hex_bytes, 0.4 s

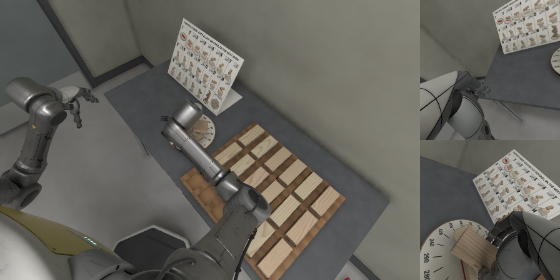R -74 750 531, -1 100 -1, 11 1 99, 45, tips 13 19 134, 25 80 136, 7 81 136, -12 47 60. L -459 639 505, 0 100 -1, -11 -1 -99, 104, tips 9 10 133, 25 -112 135, 6 -113 135, -11 -113 131. Base. Camera 1587, 0 86 52, 100 -1 0

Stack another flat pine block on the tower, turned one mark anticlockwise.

8BC94C8447EC7F08BDB5B8008028008008008008008008008008008007FB7FE802800800800000800800800800800800800800800800800800800800800
